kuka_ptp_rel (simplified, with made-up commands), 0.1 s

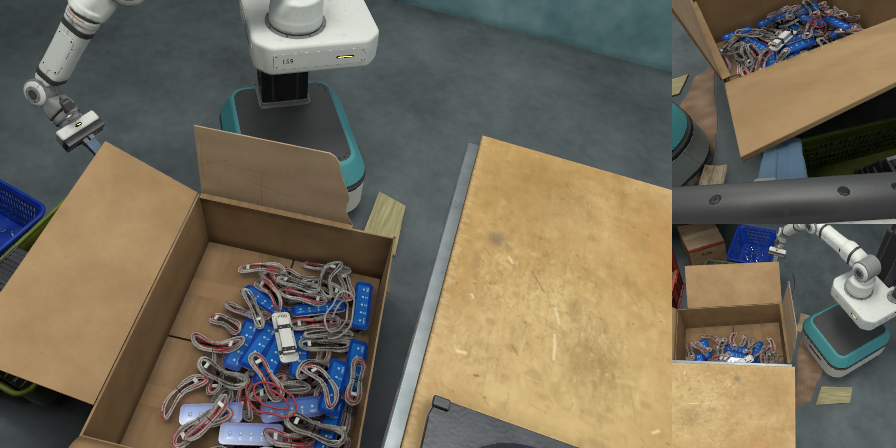R joints 84 84 57 44 82 31, 271 -538 466, 63 54 -56, 65 -76 0, 0. Torso joints 282. Camera 1317 -264 1498, -57 20 -80, 24 97 7

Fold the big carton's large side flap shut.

PTP_REL {A1 -1.18, A2 -2.64, A3 2.84, A4 0.31, A5 -0.30, A6 0.09}
GRIP(3.8)
